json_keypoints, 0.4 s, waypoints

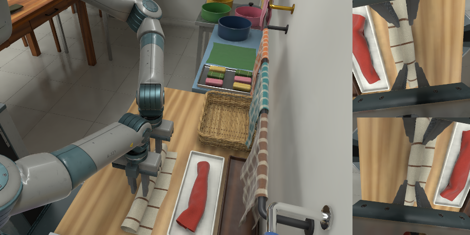R 558 -76 886, 0 -1 -100, 100 0 0, 26. L 557 60 886, 0 -1 -100, -100 0 0, 25. Base. Camera 764 -515 1616, -17 73 -67, 97 25 3
{"right": {"points": [557.7, -75.3, 1006.1, 534.9, -76.1, 886.1, 580.8, -75.9, 886.2]}, "left": {"points": [556.6, 60.5, 1005.9, 534.7, 59.6, 885.8, 579.4, 59.6, 885.9]}, "base": [0.0, 0.0, 0.000]}

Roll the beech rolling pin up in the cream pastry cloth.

{"right": {"points": [522.9, -75.9, 1002.1, 500.3, -75.6, 882.0, 546.2, -75.7, 882.2]}, "left": {"points": [522.3, 59.4, 1002.0, 500.0, 59.5, 881.9, 544.8, 59.6, 882.0]}, "base": [0.0, -0.2, 0.000]}
